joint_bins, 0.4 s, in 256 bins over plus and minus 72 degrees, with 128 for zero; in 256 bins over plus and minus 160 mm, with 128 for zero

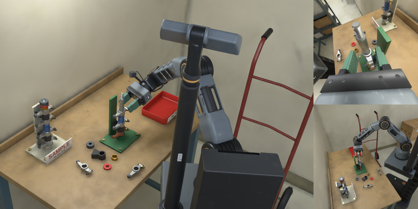R joints -28 41 91 62 84 47, 394 361 182, -61 67 -42, 74 67 -1, 48. Torso joints 538. Base. Camera -984 293 1202, 81 -4 -59, 2 -100 8

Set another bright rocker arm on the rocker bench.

124 129 129 131 124 127 129 128 128 128 128
